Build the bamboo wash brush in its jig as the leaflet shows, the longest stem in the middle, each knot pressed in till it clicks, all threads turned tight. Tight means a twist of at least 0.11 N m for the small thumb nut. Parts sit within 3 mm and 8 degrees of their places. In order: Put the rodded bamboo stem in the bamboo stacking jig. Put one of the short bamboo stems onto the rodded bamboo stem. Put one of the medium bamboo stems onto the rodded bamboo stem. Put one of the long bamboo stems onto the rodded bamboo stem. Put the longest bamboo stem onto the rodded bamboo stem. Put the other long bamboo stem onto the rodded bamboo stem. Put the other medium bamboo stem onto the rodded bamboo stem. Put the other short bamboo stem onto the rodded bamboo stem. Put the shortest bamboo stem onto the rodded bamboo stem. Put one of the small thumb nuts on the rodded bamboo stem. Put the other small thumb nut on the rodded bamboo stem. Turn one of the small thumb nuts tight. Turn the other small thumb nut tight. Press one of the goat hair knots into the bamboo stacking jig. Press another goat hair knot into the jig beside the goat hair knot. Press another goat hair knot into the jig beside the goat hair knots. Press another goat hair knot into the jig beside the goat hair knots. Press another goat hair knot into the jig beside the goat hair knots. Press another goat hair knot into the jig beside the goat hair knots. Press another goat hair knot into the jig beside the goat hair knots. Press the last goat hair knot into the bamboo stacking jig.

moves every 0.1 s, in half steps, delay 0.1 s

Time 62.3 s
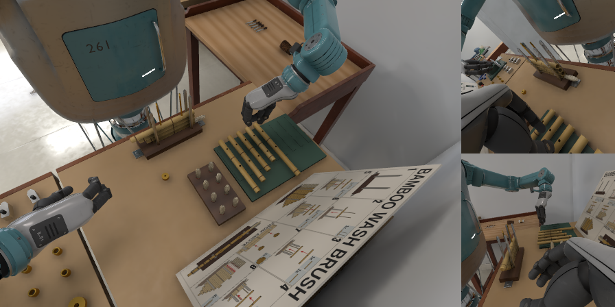C557 R437616299478565573596500530028t515526624i524568626m506568625e363563280 L526629355499600500591501542005t515468624i516439625m506456574e552579433

L560536498500470497500
L542524499500478497500
L517510500
hold
hold
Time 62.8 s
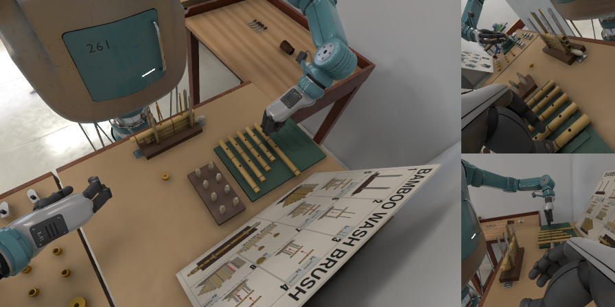C557 R437616299478565573596500530028t515526624i524568626m506568625e363563280 L535634355500600500583500556005t515468624i516439625m506456574e551580436

L500500500
L500510500498500501500
L500530500
L500540500500500503500
L500536500
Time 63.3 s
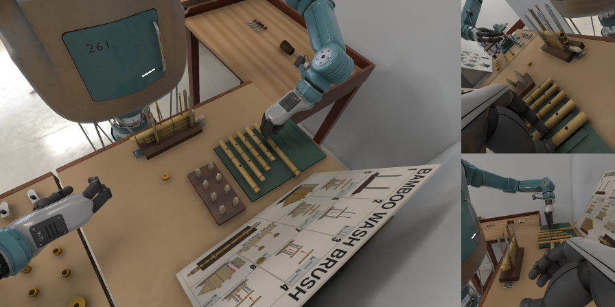C557 R437616299478565573596500530028t515526624i524568626m506568625e363563280 L535639355499600500583501556005t515468624i516439625m506456574e551582435

L500524500498500501500
hold
hold
hold
Lt500496500i500504500
hold
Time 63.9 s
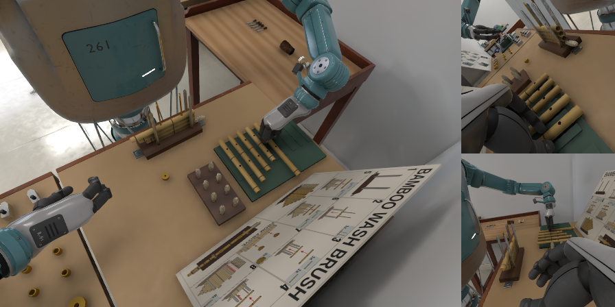C557 R437616299478565573596500530028t515526624i524568626m506568625e363563280 L535642355498600499583502556004t515467624i516439625m506456574e550583435

Lt500496500i500505500
Lt500498499i500502499
Lt500497499i500503499m500500498
Lt500496499i500504499m500500497
L492502513m500500497e502490513
L477502537m500500497
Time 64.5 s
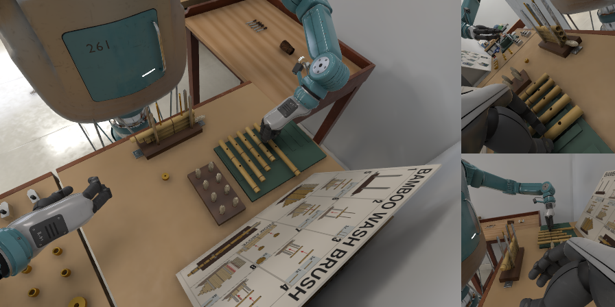C557 R437616299478564573596500530028t515526624i524568626m506568625e363563280 L534642356499600499583502556001t515465624i516442626m506456572e550582436

L465500553
L460502557
L469502543t500498500i500502500
L485502521t500501500i500499500m500500501
Li500499500
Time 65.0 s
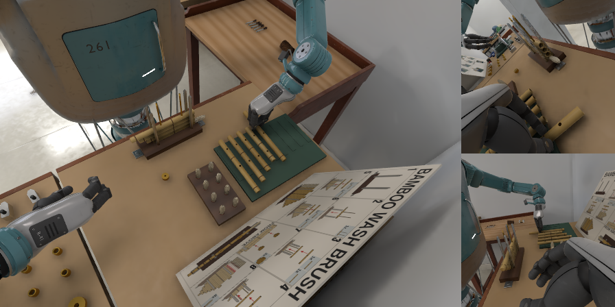C557 R436616299478565573596500530028t515526624i524568626m506568625e363563280 L526642367499600499583502556001t514465625i516442626m506456570e549579447

Lt500502500i500498500
Lt500503500i499497500
hold
Li500498500
Li500498500m500500501
Lt501500500m500500502
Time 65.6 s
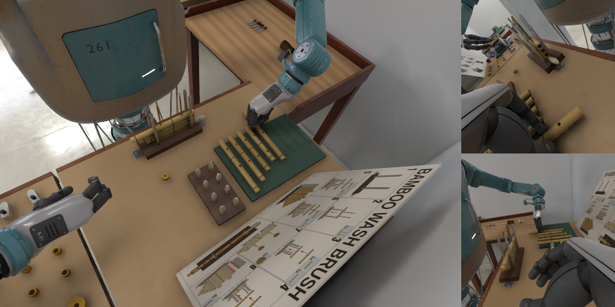C557 R437616299478565573596500530028t515526624i524568626m506568625e363563280 L526642367499600499583502556007t514469624i516438626m506456572e549579447

hold
L500502500m500500502
L500508500
L500510500
hold
hold
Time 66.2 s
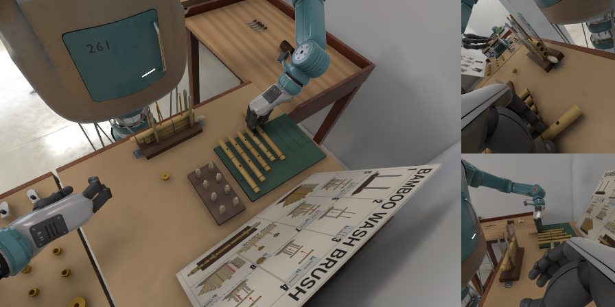C557 R436616299478565573596500530028t515526624i524568626m506568625e363563280 L526643367499600499583502556007t515469624i515437626m506456574e549579447

Lt500495500i501506500
hold
Lt500494500i501507500
Lt500496499i500505499
Lt501490497i501510496m500500498
Lt501484494i502515493m500500497
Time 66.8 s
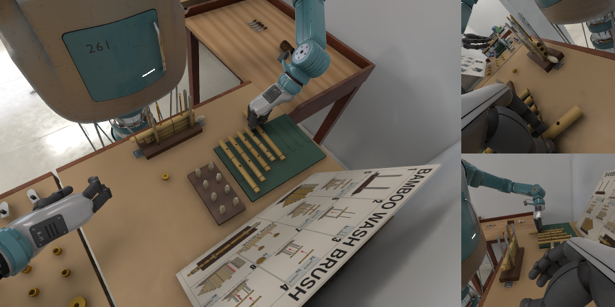C557 R437616299478565573596500530028t515526624i524568626m506568625e363563280 L526643367499600499583502556003t515467625i516442626m506456574e549579447

L496488501500502500500t502482494i503516494m500500497
L489462498500506500500t502483494m500500497
L476434495500518500500m500500497
L460422493500530500500i502516494m500500497
L440422490500546500500
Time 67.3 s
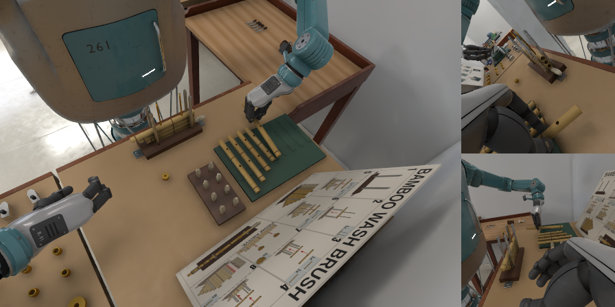C557 R437616299478565573596500530028t515526624i524568626m506568625e363563280 L521631366499600499589501545001t515465624i516442626m506456569e550577444

L422426486501566502500m500500497e514504415
L408434484501580502500e509508384
L401438481500586500500e499508364
L397440482500586500500t501485495m500500497e484502350
L398440483502586499500
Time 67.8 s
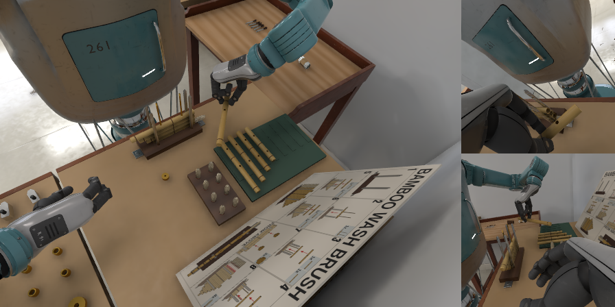C557 R437616299478565573596500530028t515526624i524568626m506568625e363563280 L497613361499600500597501476001t515465624i516442626m506456565e551578413

L405446483503580500500
L415460486501568502500
L426476488500552500500
L438492491500538500500
L450504493501526502500
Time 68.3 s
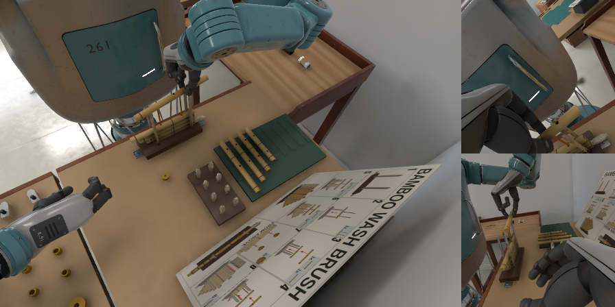C557 R437616299478565573596500530028t515526624i524568626m506568625e363563280 L475604357499600501568501427001t515465624i516442626m507456563e538576382

L457512492500518503500
L468512494498510501500
L483506498
hold
L500500500500500500500
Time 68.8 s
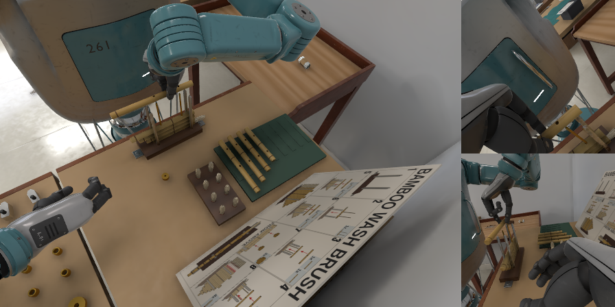C557 R437616299478565573596500530028t515526624i524568626m506568625e363563280 L469606356499600501561502421001t515465624i516442626m507456563e533578376

hold
L502502499502498503500
L504506499504496509500e510504513
L504508502504494509500
L503508500
L500510500
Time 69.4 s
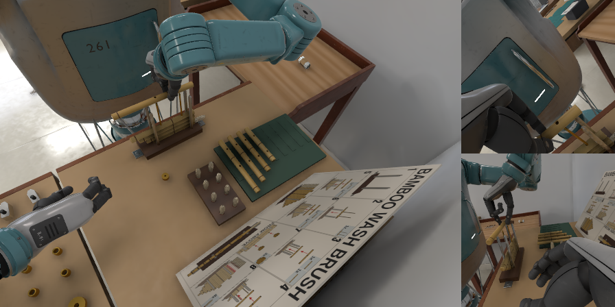C557 R437616299478565573596500530028t515526624i524568626m506568625e363563280 L469608356494600504563507423001t515465624i516442626m507456563e535579378

L500514500
L500520500
L500528500
L500544500
L500562500
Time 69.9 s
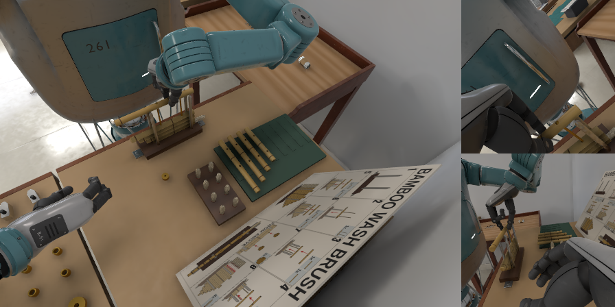C557 R437616299478565573596500530028t515526624i524568626m506568625e363563280 L469615356494600504563507423001t515465624i516442626m507456563e534583380

L500568500
L500560500
L501540502
L501516502
L500504500
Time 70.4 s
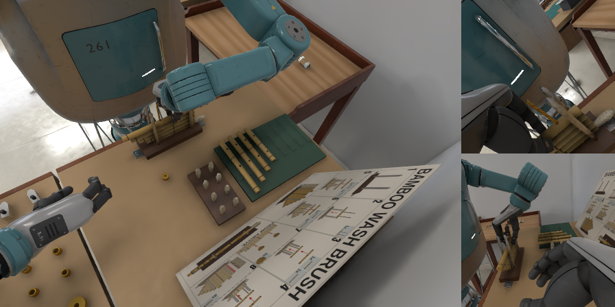C557 R437616299478565573596500530028t515526624i524568626m506568625e363563280 L469627356494600504563507423001t515465624i516442626m507456563e533589383

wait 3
Lt501492498i502509497
Lt501500500i500501500
Lt500501500i500499500
Lt500501500i500498500
Lt500502500i500498500
Lt500502500i499498500
Lt500507499i499493499m500500502
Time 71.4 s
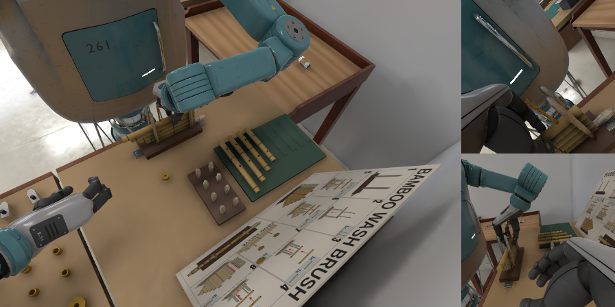C557 R437616299478565573596500530028t515526624i524568626m506568625e363563280 L469628356494600504563506423006t515469625i516439626m507456563e533589383

Lt500504500i499494499m500501507
hold
Li500499500m500500503
L500482500t500501500i500499500m500500502
L500450500m500500502
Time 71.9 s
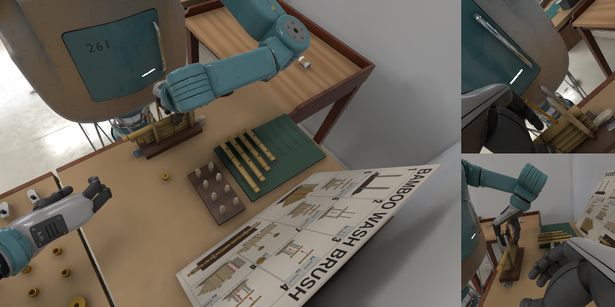C557 R437616299478565573596500530028t515526624i524568626m506568625e363563280 L469626356494600504563507423013t515473625i515433625m507457570e533589382

L502420499500498500500
L505404496500494500500m500500502e512448483
L518422491502476499500t500494500i500505500m500500503e526454505
L543464481500444497500e545476547
L561502472500420497500i500505500e554498579
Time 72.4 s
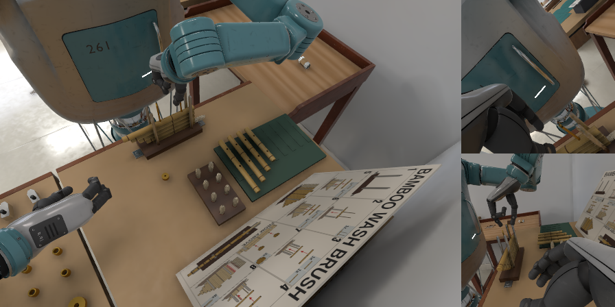C557 R436616299478565573596500530028t515526624i524568626m506568625e363563280 L474608354495600502578506437008t515469625i515435626m507457573e539579384

L572522469502412496500t501497499i501504499e554502592
L572532466502414496500t501493498i501508498m500500498
L569542466499422496500t500499500i500502500m499500500
L566552468499432496500t500496499i500504499m500500499
L565558470500440497500t500504501i500497501m500500502
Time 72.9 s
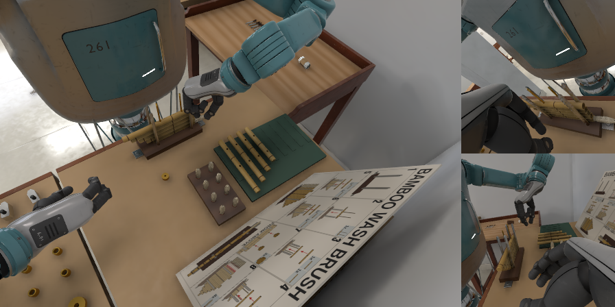C557 R437616299478565573596500530028t515526624i524568626m506568625e363563280 L492617346497600501600503507000t515465624i516441625m506457573e549581406

L563562471500446497500t500503501
L561562472499448496500
L557556475498452497500
L547548480498458497500
L531532485499472498500
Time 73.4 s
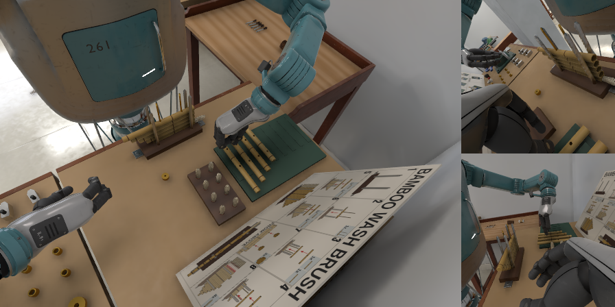C557 R437616299478565573596500530028t515526624i524568626m506568625e363563280 L508632339499600500586501551004t515468625i516439625m506457575e549586417

L512514493499488498500
hold
hold
L500500500500500500500
L500510500
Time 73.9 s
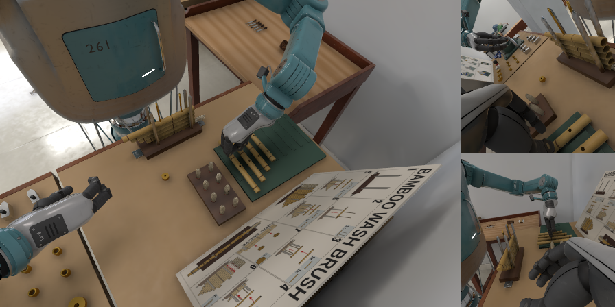C557 R437616299478565573596500530028t515526624i524568626m506568625e363563280 L510634338500600500583500556005t515468625i516439625m506457575e549586418

L500530500498500501500e498506501
L500540500
L501534502500500503500
L498522501
L500510500
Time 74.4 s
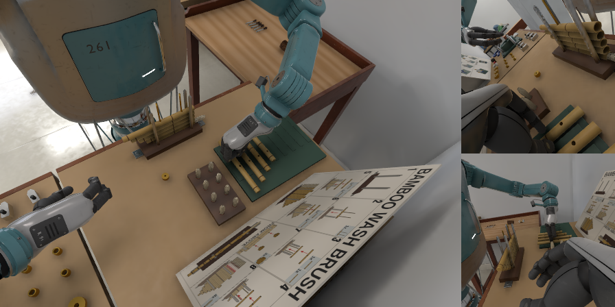C557 R437616299478565573596500530028t515526624i524568626m506568625e363563280 L510642338498600499583502556005t515468625i516439625m506457575e548589418

hold
L500500500
Lt500494500i500504500
hold
Lt500494500i500505500
Lt500496499i500503499m500500499
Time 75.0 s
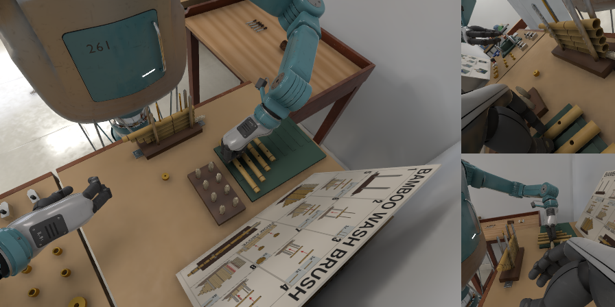C557 R437616299478565573596500530028t515526624i524568626m506568625e363563280 L510642338498600499583502556001t515465625i516440626m506457575e548589418

L491502512m500500497
L476502535
L465502553m500500497
L463502557
L472500543t500499499i500502499m500500499
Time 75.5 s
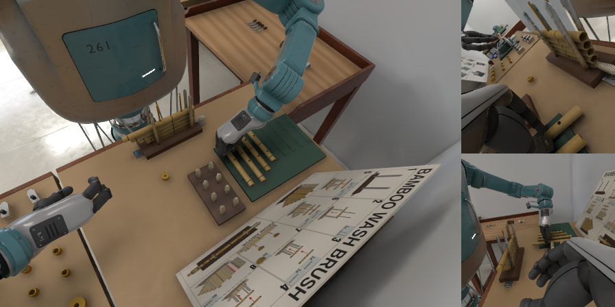C557 R437616299478565573596500530028t515526624i524568626m506568625e363563280 L504642346499600499583502556001t515464625i516441626m507457571e549588426

L487500520t501500500i500501500m500500501
Lt500501500i500499500
L500502500t500502500i500497500
Lt500502500i500497500
Lt500503500i499496500
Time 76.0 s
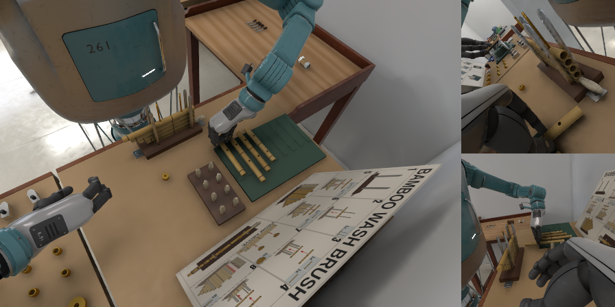C557 R437616299478565573596500530028t515526624i524568626m506568625e363563280 L502642350498600499583502556003t515466625i516439625m507457572e549588428

Lt500503500i499498500
Li499500500m500500501
L500502500i500501500m500500502
L500508500t501500500
L500510500
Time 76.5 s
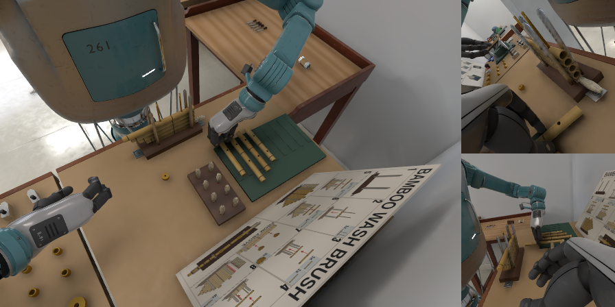C557 R437616299478565573596500530028t515526624i524568626m506568625e363563280 L502643350498600499583502556007t515469625i515438626m507457573e549589428

hold
Lt500499500
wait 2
Lt500494500i501505500
hold
Lt500493499i501506500
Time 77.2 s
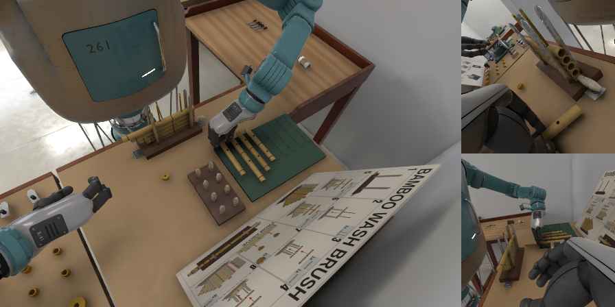C557 R437616299478565573596500530028t515526624i524568626m506568625e363563280 L502643350499600499583502556004t515467625i516440626m507457574e549589428

Li500503499
Lt501489497i501509497m500500498
L500504500t501484494i502514494m500500497
L496486501500504500500t502482494i503516494m500500497
L487456502500508500500i503516494m500500497
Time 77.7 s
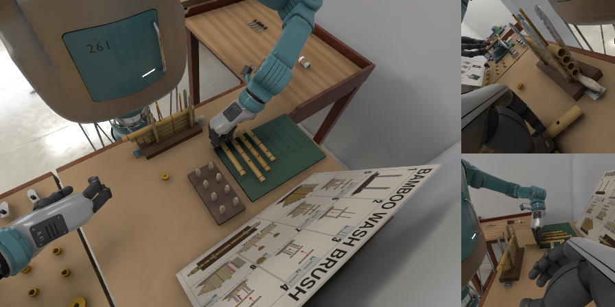C557 R437616299478565573596500530028t515526624i524568626m506568625e363563280 L501642350499600499583502555001t515465625i516442625m507456571e549588427

L478428504500522500500m500500497
L469412505500540500500m500500497
L460412507500562500500m500500497e506472434
L454422509501580502500e496474411
L452430509501590502500m500500497
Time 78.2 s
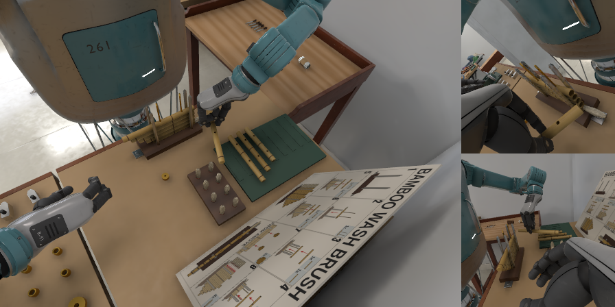C557 R437616299478565573596500530028t515526624i524568626m506568625e363563280 L493621352498600499599502514001t515465625i516442625m507456567e550582414

L452432509501594502500
L452434509502594499500m500500497
L452438509502592499500
L450454510502580499500
L446478511500560500500m500499499e454484425
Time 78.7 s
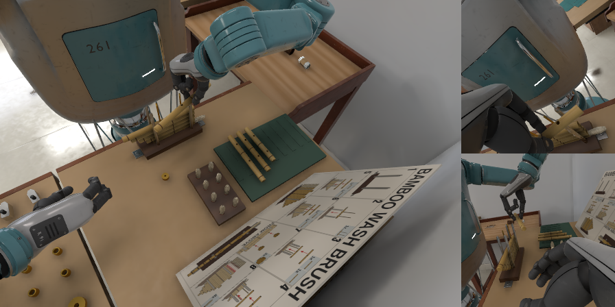C557 R437616299478565573596500530028t515526624i524568626m506568625e363563280 L480605354499600501577502437001t515465625i516442625m507456563e541576386

L446498511501540502500
L450508510501526502500
L463510507500516500500
L484506505500506500500
hold
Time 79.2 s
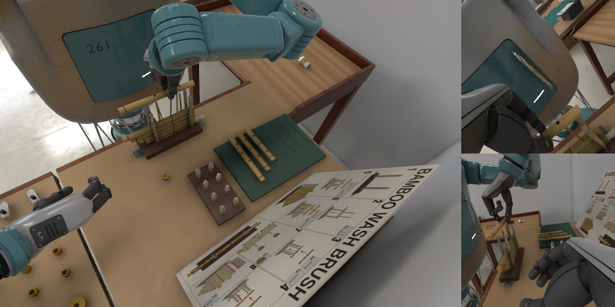C557 R436616299478565573596500530028t515526624i524568626m506568625e363563280 L469606356499600502560502420001t515465625i516442625m507455563e533577376

hold
hold
L500504497504492505500
L502510496504486509500
L502512499503490508500
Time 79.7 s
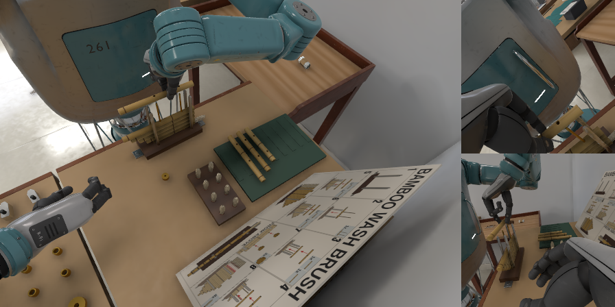C557 R437616299478565573596500530028t515526624i524568626m506568625e363563280 L469607356495600503565506424001t515465625i516442625m507455563e534578378

L501510502
L500510500
L500516500
L500522500
L500528500
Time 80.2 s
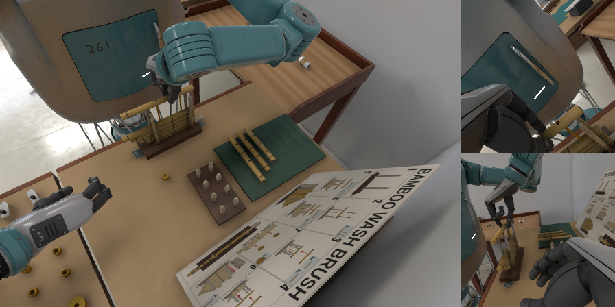C557 R437616299478565573596500530028t515526624i524568626m506568625e363563280 L469611356494600504565507425001t515465625i516442625m507455563e535581379

L500542500
L500554500
L501552502
L501540502
L500522500
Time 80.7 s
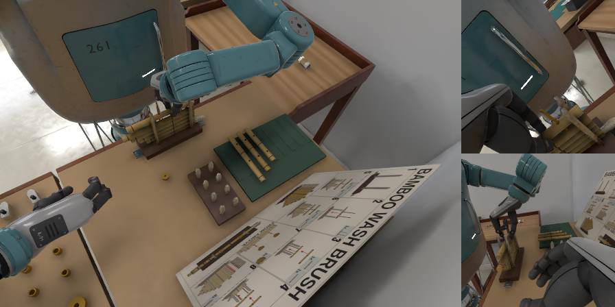C557 R437616299478565573596500530028t515526624i524568626m506568625e363563280 L469623356494600504565507425001t515465625i516442625m507455563e534588382

hold
hold
Lt502487496i501512496
Lt501496499i501504499
Lt500501500i500499500
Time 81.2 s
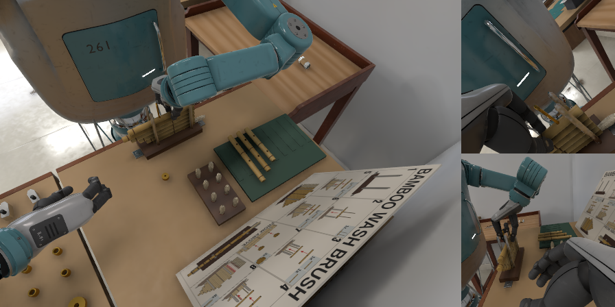C557 R437616299478565573596500530028t515526624i524568626m506568625e363563280 L469624356494600504565507425002t515465625i516441626m507455563e534588382

Lt500501500
Lt500502500i500499500
Lt500502500i500498500
Lt500506500i500495500m500500502
Li499494500
Li499496500m500501507
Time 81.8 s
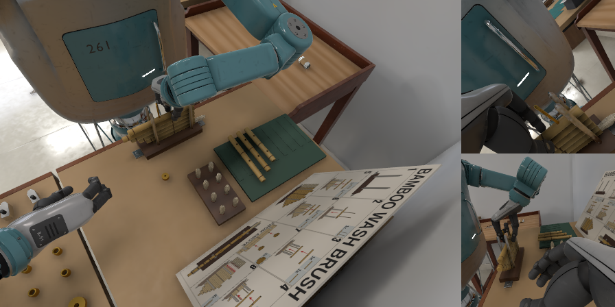C557 R437616299478565573596500530028t515526624i524568626m506568625e363563280 L469624356494600504565507425010t515470625i516436626m507455564e534588382

Lm500501504
Lm499501507
Lm499500505
L500496500t500501500i500499500m500500505
L500468500e505478494
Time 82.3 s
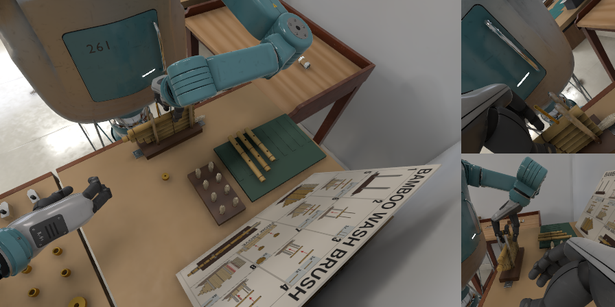C557 R437616299478565573596500530028t515526624i524568626m506568625e363563280 L469624356494600504565507425013t515473625i515433626m506457572e534588382

L502438499500498500500m500500501e509462488
L509424496500488500500
L522428493502474499500t501495500i500505500
L548460487500448497500t501496499i500504499
L569498479500426497500t501491498i501508498m500500499
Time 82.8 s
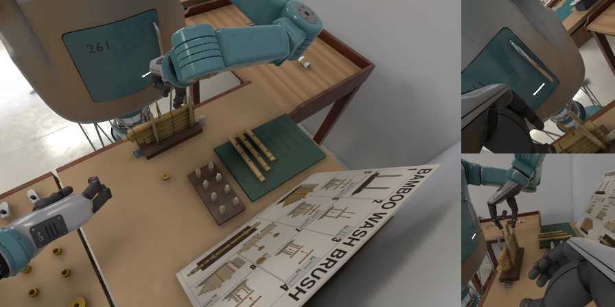C557 R436616299478564573596500530028t515526624i524568626m506568625e363563280 L472608355494600503576506435010t515471625i515435626m506457574e540579385

L582522476502416496500t500498499i500503499m500499500
L584532475502418496500t500495499i500506499m500500499e546500598
L577540476499428496500t500492498i501508498m500500497e533500588
L571548478499438496500t501490497i502510497
L569552479500444497500t500503501i500497501m500500502
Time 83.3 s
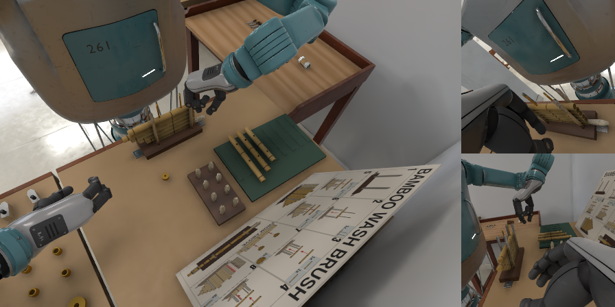C557 R437616299478565573596500530028t515526624i524568626m506568625e363563280 L494615349497600501600503501000t516462622i517445623m506456572e550580409

L567556480500450497500t499508503i498492503m500500502
L567558480499452496500m500500502
L565556480499452496500i499497501m500500501
L555548484499458496500t500501500
L545540487499466498500
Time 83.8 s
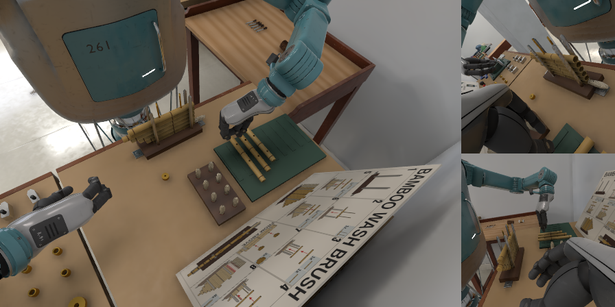C557 R437616299478565573596500530028t515526624i524568626m506568625e363563280 L512630344499600500589501546005t515468625i515439626m506457574e551584421

L526522491499480498500
L508508497
L500500500
hold
L500502500
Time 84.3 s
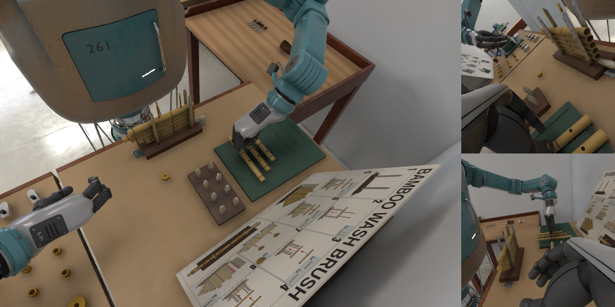C557 R437616299478565573596500530028t515526624i524568626m506568625e363563280 L516634342500600500583500556005t515468624i515439626m506457574e550584423

L500520500498500501500
L501538502
L501538502500502503500
L500530500
L498516501
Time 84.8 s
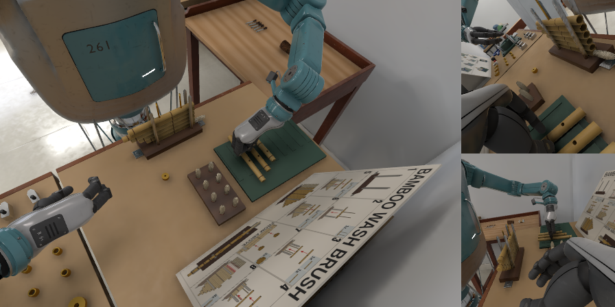C557 R437616299478565573596500530028t515526624i524568626m506568625e363563280 L516642342498600499583502556005t515468624i515439626m506457574e549588423

hold
L500500500
Lt500497500i500504500
Lt500494500i501506500
Li501506500
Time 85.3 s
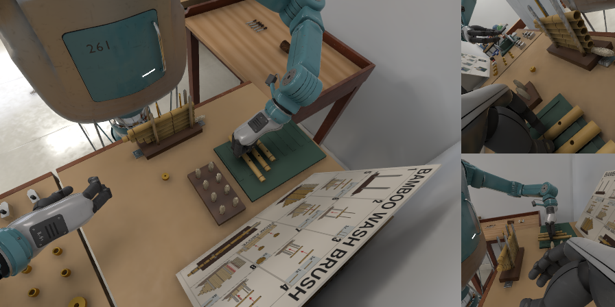C557 R437616299478565573596500530028t515526624i524568626m506568625e363563280 L516642342499600499583501556002t515466625i516441626m506457574e549588423

Lt500498499i500504499
L498502504t500497498m500500498
L483502525i501504498m500500497e504490522
L469500545m500500497
L465500556t501496499m500500497
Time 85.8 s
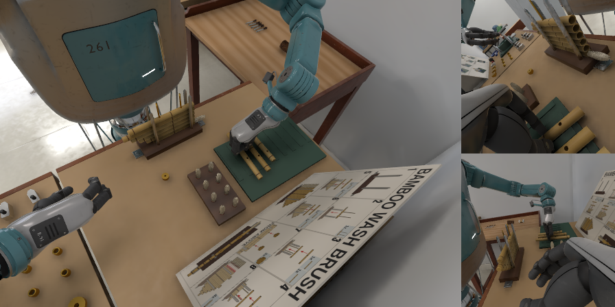C557 R437616299478565573596500530028t515526624i524568626m506568625e363563280 L513642347499600499583501556001t515466624i516443625m506456571e550586427

L467502552t501497500i500501500m500500499
L479502533t500499500i499500500m500500501
Lt500501500i500499500
Lt500503500i500498500
Lt500503500i500498500
